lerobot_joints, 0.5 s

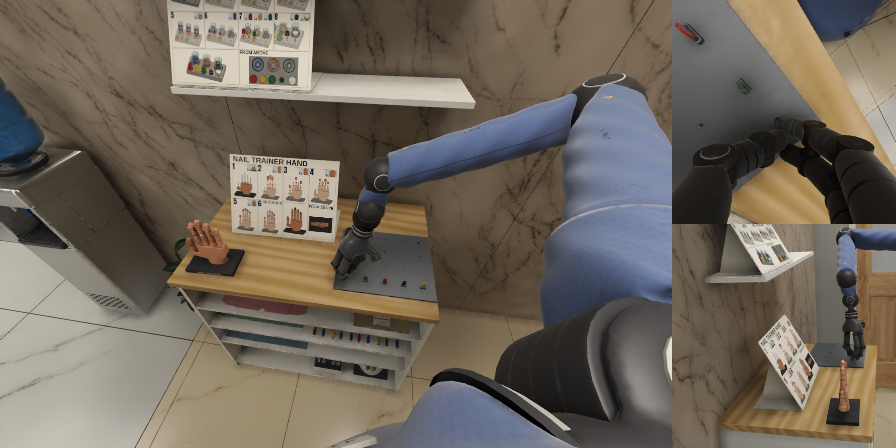R joints 100 61 -122 126 -56 -7 48, 579 -295 45, 6 21 -98, -21 96 19, 0, tips 0 -7 176, 15 7 178, -15 6 177. Torso joints 745. Head -26 43. Camera 130 -44 745, 65 -31 -69, -43 -90 0
{"j1.pos": 99.8, "j2.pos": 61.2, "j3.pos": -122.2, "j4.pos": 126.2, "j5.pos": -55.7, "j6.pos": -7.3, "j7.pos": 47.8, "grip.pos": 0, "thumb_x.pos": 0.0, "thumb_y.pos": -7.1, "thumb_z.pos": 175.6, "index_x.pos": 15.2, "index_y.pos": 7.3, "index_z.pos": 177.5, "middle_x.pos": -15.2, "middle_y.pos": 5.7, "middle_z.pos": 177.2, "t1.pos": 744.8, "pan.pos": -25.8, "tilt.pos": 43.3}

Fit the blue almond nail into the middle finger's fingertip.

{"j1.pos": 102.1, "j2.pos": 61.8, "j3.pos": -121.3, "j4.pos": 127.4, "j5.pos": -57.8, "j6.pos": -5.6, "j7.pos": 49.2, "grip.pos": 0, "thumb_x.pos": 0.0, "thumb_y.pos": -1.2, "thumb_z.pos": 173.6, "index_x.pos": 15.2, "index_y.pos": 1.4, "index_z.pos": 175.5, "middle_x.pos": -15.2, "middle_y.pos": 1.7, "middle_z.pos": 175.7, "t1.pos": 743.7, "pan.pos": -25.6, "tilt.pos": 43.3}
